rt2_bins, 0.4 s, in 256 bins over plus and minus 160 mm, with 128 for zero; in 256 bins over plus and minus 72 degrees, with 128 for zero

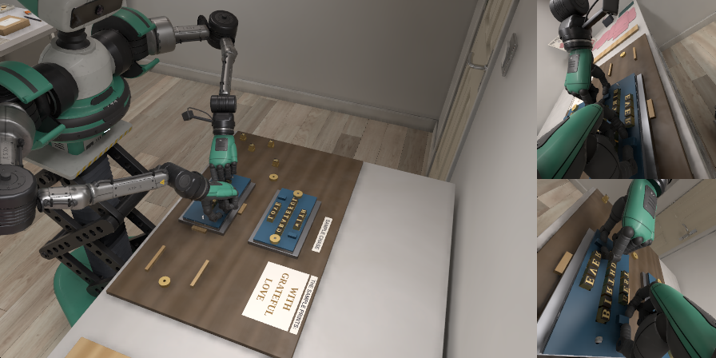R 486 -71 36, 23 -3 -97, 33 94 5, 2, tips 17 35 106, 19 59 108, 6 45 63, -10 43 56, -22 41 51. L 411 54 34, 5 -2 -100, -34 94 -3, 3, tips 18 -33 106, 19 -59 108, 6 -45 63, -10 -43 56, -22 -42 51. Base. Camera 859 -797 832, -26 73 -63, 93 36 3

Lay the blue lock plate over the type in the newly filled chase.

0 128 128 127 128 128 128 249 127 121 131 127 135 132 128 128 128 128 128 128 128 128 128 128 128 128 128 128 128 244 127 135 131 127 120 132 128 128 128 128 128 128 128 128 128 128 128 128
